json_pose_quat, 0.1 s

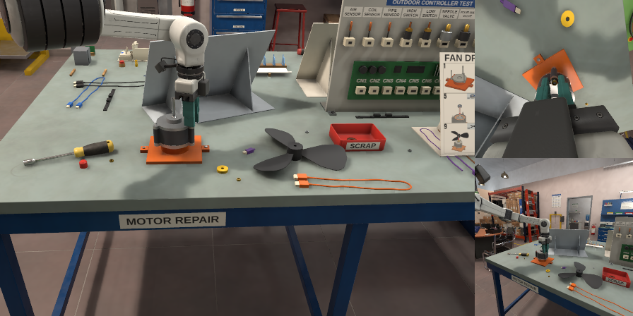R 794 -80 990, 0 -1 -100, -99 15 0, 19. Base. Camera -211 -298 1479, 86 8 -51, 11 -99 4
{"arm": {"position": [0.794, -0.080, 0.990], "rotation": [0.002, 0.651, -0.759, 0.003], "gripper": 0.019}, "base": [0.000, 0.000, 0.000]}

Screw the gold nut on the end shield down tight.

{"arm": {"position": [0.794, -0.079, 0.990], "rotation": [0.002, 0.813, -0.583, 0.001]}}
